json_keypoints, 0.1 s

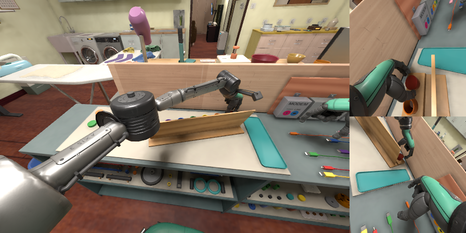R 531 -420 139, 0 0 -100, 71 70 0, 52, tips 15 1 124, 15 93 126, 6 44 74, -10 40 66, -22 40 59. L 648 -158 78, 0 0 -100, -80 60 0, 50, tips 15 -14 124, 24 -79 126, 6 -79 125, -10 -42 58, -22 -41 52. Base. Head 12 34. Camera 159 17 465, 71 17 -68, 20 -98 -3
{"right": {"points": [530.8, -420.4, 259.4, 505.6, -445.3, 139.3, 556.6, -394.8, 139.6], "thumb": [14.9, 1.3, 124.4], "index": [15.1, 92.6, 125.6], "middle": [6.5, 43.5, 73.9], "ring": [-9.6, 40.4, 65.7], "little": [-21.5, 39.5, 59.3]}, "left": {"points": [647.9, -157.5, 197.8, 620.2, -136.6, 77.7, 676.4, -178.4, 77.9], "thumb": [14.8, -14.1, 124.3], "index": [23.9, -79.2, 125.5], "middle": [6.1, -79.1, 125.4], "ring": [-10.3, -41.8, 57.7], "little": [-22.2, -41.0, 52.1]}, "base": [0.0, 0.0, 0.000], "head": [0.202, 0.586]}

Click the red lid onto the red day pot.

{"right": {"points": [530.7, -420.3, 259.5, 505.5, -445.2, 139.4, 556.5, -394.7, 139.7], "thumb": [14.8, 1.4, 124.4], "middle": [6.5, 43.5, 74.0], "ring": [-9.6, 40.5, 65.6], "little": [-21.4, 39.6, 59.2]}, "left": {"points": [629.0, -145.3, 203.6, 600.9, -122.4, 83.6, 659.3, -165.9, 83.7], "thumb": [14.8, -12.5, 124.3], "index": [23.9, -81.0, 125.5], "middle": [6.0, -80.3, 125.3], "ring": [-10.3, -40.6, 63.7], "little": [-21.1, -39.5, 57.0]}, "base": [0.0, -0.1, 0.000]}
